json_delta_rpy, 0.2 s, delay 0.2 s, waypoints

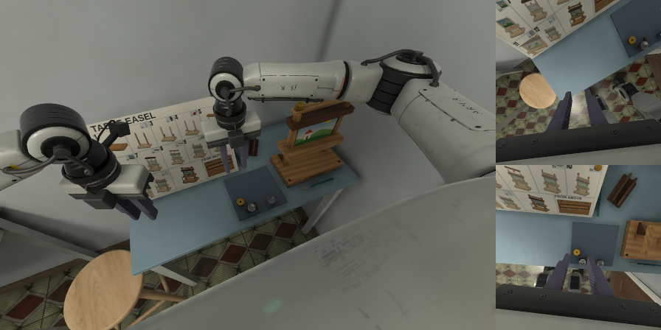R 458 -124 918, 0 -1 -100, -7 -100 1, 39. L 401 129 927, 0 0 -100, -38 -92 0, 30. Base. Head -23 53. Camera 139 -29 1355, 56 -24 -80, -39 -92 0

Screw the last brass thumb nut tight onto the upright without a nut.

{"right": {"position": {"x": -12.5, "y": 13.1, "z": -47.4}, "rotation": {"roll": 0.2, "pitch": 0.0, "yaw": 17.6}}, "left": {"position": {"x": 0.1, "y": 0.6, "z": 0.2}, "rotation": {"roll": -0.1, "pitch": -0.2, "yaw": 0.0}}}
